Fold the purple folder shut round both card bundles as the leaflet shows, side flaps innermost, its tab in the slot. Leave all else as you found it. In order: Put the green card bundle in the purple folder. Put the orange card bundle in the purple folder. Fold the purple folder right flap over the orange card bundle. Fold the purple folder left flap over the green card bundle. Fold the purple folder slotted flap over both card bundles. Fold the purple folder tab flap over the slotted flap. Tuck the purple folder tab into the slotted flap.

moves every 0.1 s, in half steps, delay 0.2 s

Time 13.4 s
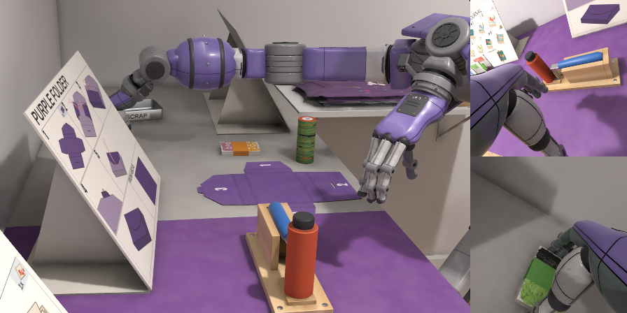C521 R431621577498600501400497508087t515493624i521595626m504595625r487596622e531572582 L558591457500600500577500564096t515512623i521394624m504394625r487393622e626551416

Rt500514502i500494501m500497500r500498500
Rt501518502i500492501m500495500r500497500
R500482500500498500500
R503440499m500495500
R521418488499492502500t500517502r500497501
R550432473499484502500
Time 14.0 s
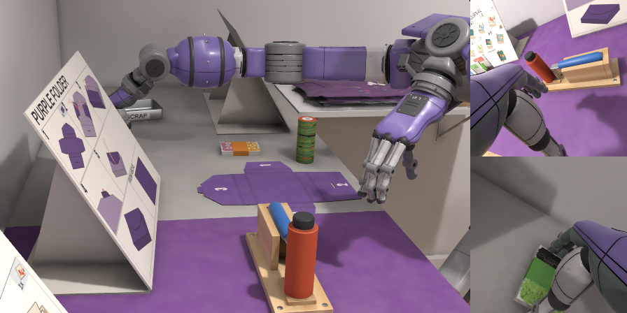C521 R431619577498600501400498507084t515495624i521595626m504595625r487595621e531572582 L558591457500600500577500564096t515512623i521394624m504394625r487393622e626551416

R574462465500476500500
R587484457499470497500
R596496451499466496500
R601498449499466496500t498516501m500494500r501498500
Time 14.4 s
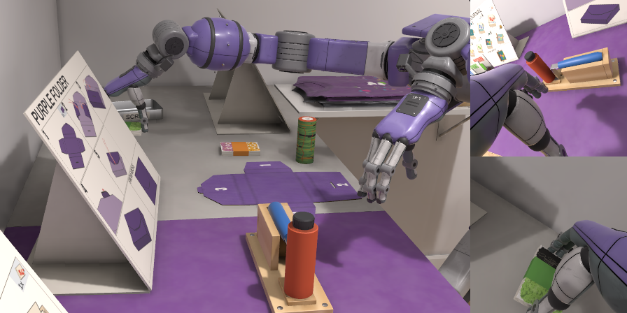C521 R442607571497600501400497495084t516496624i521595626m504595625r487596622e537568595 L558591458500600500577500564096t515512623i521394624m504394625r487393622e626551416

R602498447499464496500
R595500449499464496500
R588502450499462497500
R580502454499460497500
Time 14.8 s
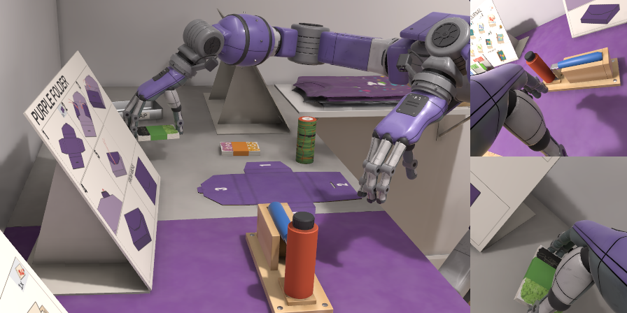C521 R462606561498600501404498471084t515496624i521595626m504595625r488596622e547566609 L558591457500600500577500564096t515512623i521394624m504394625r487393622e626551416

R572504458499460497500e522496523
R562504458499462497500e516502516
R557504459499462497500
R556504461499460497500
